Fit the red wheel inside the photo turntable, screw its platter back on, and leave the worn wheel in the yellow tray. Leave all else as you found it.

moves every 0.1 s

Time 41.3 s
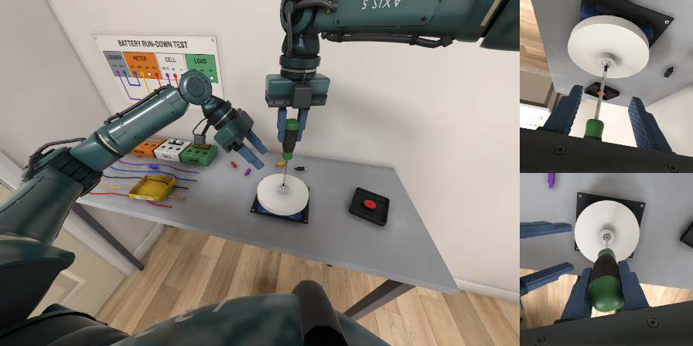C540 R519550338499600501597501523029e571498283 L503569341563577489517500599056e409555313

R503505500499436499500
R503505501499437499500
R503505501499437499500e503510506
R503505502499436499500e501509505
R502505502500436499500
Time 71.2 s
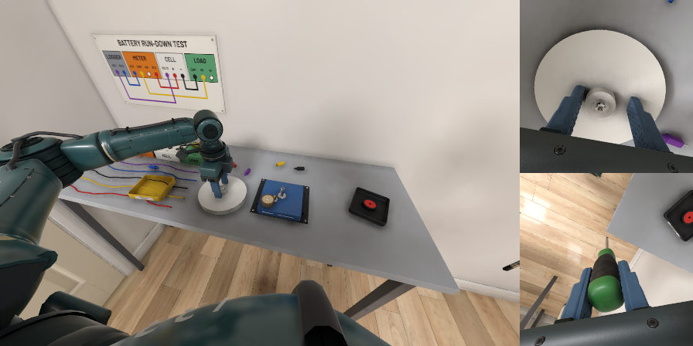C540 R605539278500600500459500591029e633519217 L470601345499600500517500599052e405548312

L504469498500499498500
L511462495499498496503
L528468488498495488500
L546481481497492481500
L556491476497489477500
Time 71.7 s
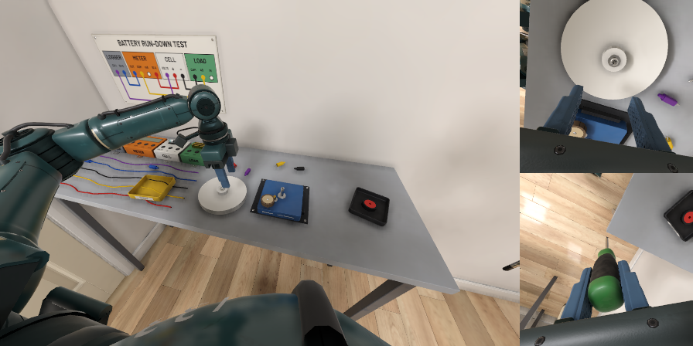C540 R605539278500600500459500591029e633519217 L481586341515599499510500600055e406545313

L558494476498489476503e505509502
L555496477500489477500
L546499481500491480500
L531505488500494486500
L515510495500497493500
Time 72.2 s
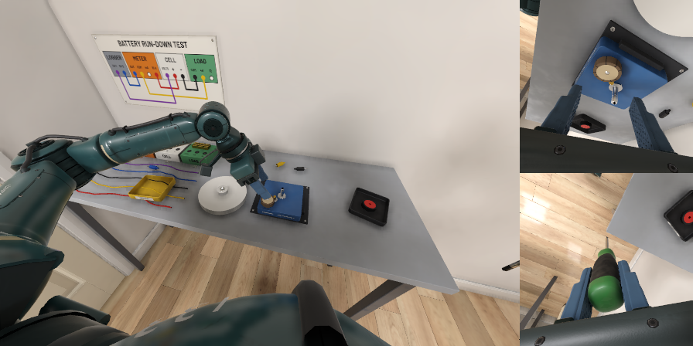C540 R604539278500600500459500591029e633519217 L506586331548588503493500600058e409551314

L505509499
L501504499
hold
L499500500
hold
hold
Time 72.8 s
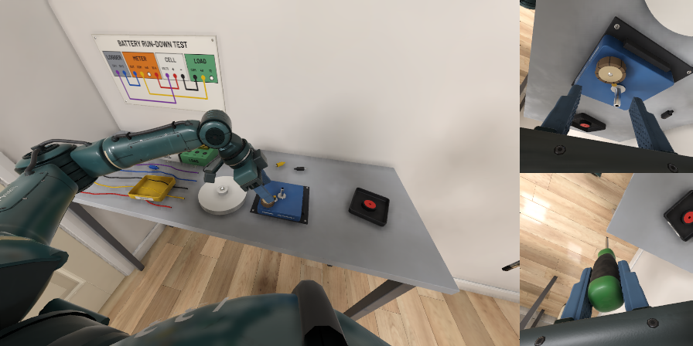C540 R605539278500600500459500591029e633519217 L507588331549587504492500600058e409553313

L499506501500500500496
L499513501500500500494
L499519501
L499520501
L499518500
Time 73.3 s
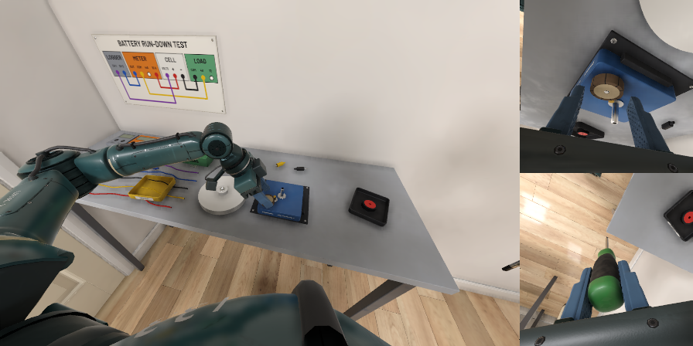C540 R605539278500600500459500591029e633519217 L507595331549587504492500600052e408556312

L500514500
L500508500
L500503500
hold
L500500500500500500460
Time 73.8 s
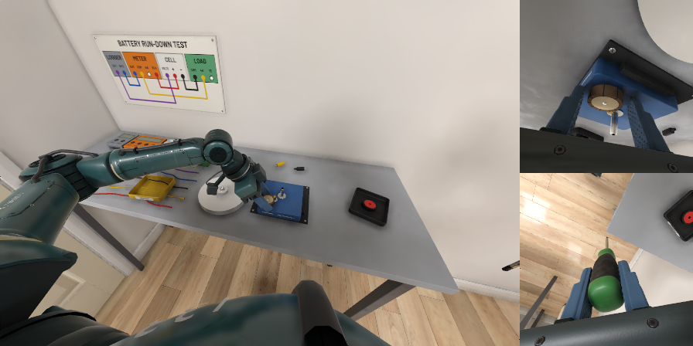C540 R605539278500600500459500591029e633519217 L507598331549587504492500600051e408557312

L500500500500500500460
L500500500500500500460
L500500501500500500460
hold
hold
L500493501
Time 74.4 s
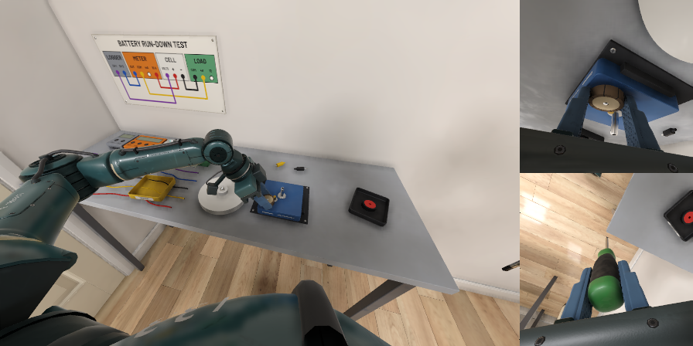C540 R605539278500600500459500591029e633519217 L507598331549587503492501600039e408558312

L500485501
L500476501
L497471501
L482471503e488483495
L464475508
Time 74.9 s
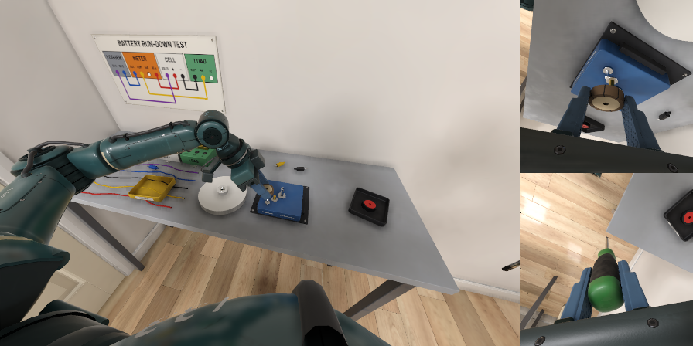C540 R604539278500600500459500591029e633519217 L504587331549587504492500600039e406552312

R500499500 L448484513
L440493515501500500500
L436499515
L435499515
L435499516500500501500
